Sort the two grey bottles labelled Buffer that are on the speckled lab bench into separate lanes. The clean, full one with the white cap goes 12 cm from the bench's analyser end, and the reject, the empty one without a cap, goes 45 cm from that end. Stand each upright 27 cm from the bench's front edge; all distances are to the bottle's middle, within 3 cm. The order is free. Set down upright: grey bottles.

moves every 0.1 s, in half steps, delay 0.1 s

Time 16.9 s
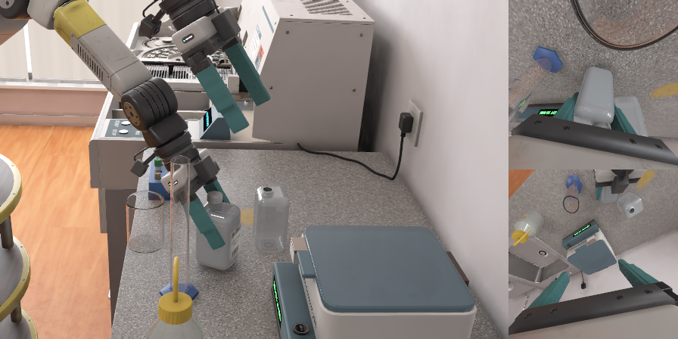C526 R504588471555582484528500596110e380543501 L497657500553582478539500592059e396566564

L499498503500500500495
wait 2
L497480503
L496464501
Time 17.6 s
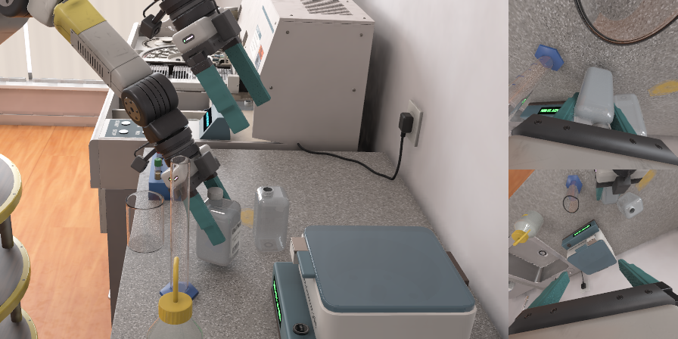C526 R504588471555582484528500596110e380543501 L497654500553582478539500592059e395565565

L497470503
hold
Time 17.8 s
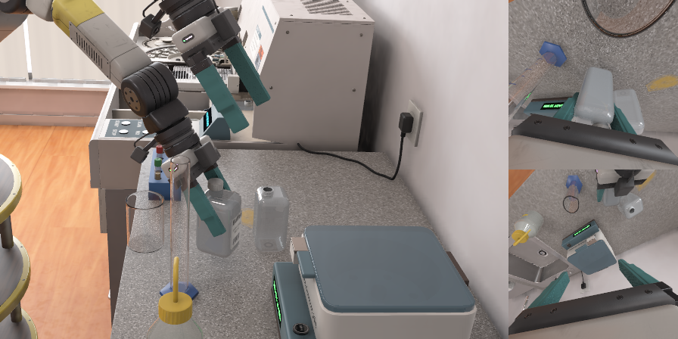C526 R504588471555582484528500596110e380542501 L497649500553582478538500592059e394563566

hold
hold
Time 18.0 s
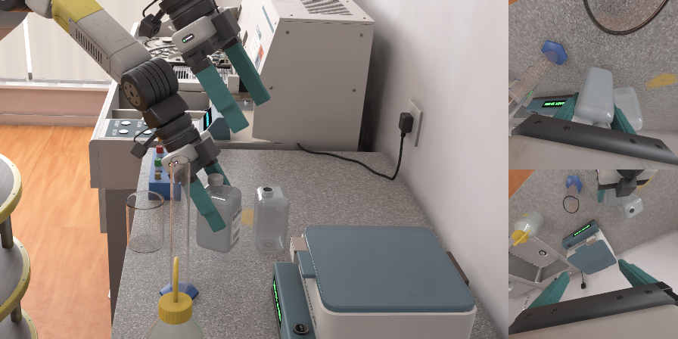C526 R504588471555582484528500596110e380542501 L497649500553582478538500592059e394563566

L496494501
hold
L496494501
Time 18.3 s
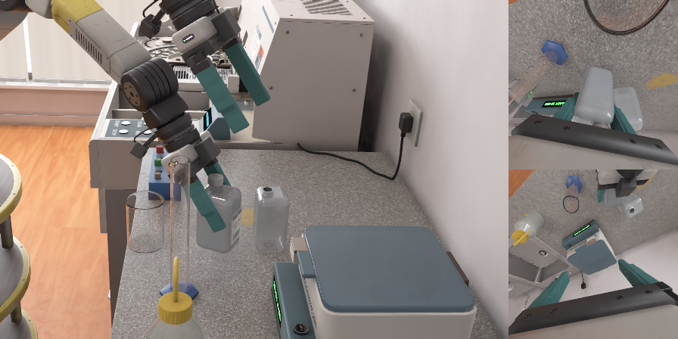C526 R504588471555582484528500596110e380542501 L497648500553582478538500592059e394563566

L496494501
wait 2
L496496501
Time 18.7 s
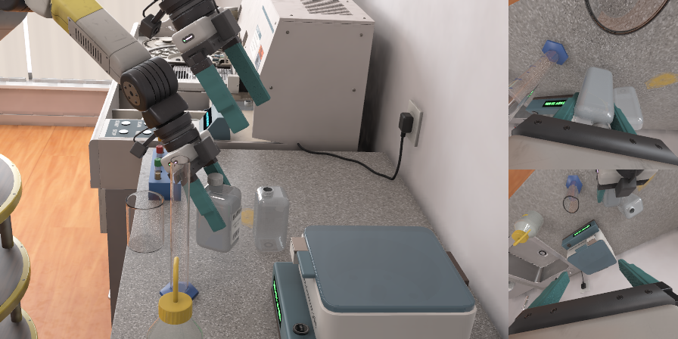C526 R504588471555582484528500596110e380542501 L497648500553582478538500592059e394563566

L496496506
L490496527500498500500
L484494552500494500500
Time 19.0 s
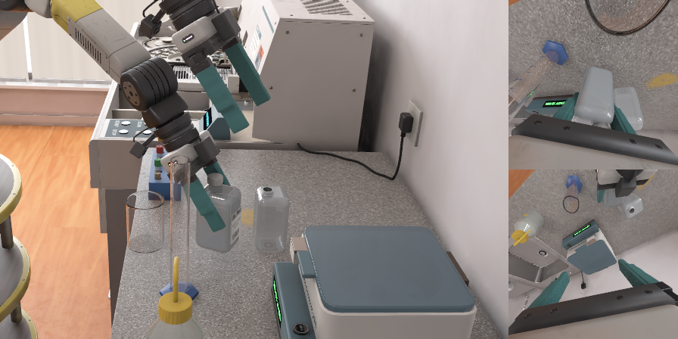C526 R504588471555582484528500596110e380542501 L496648500553582478539500592059e394563566

L481492579500490500500
L480492600500488500500
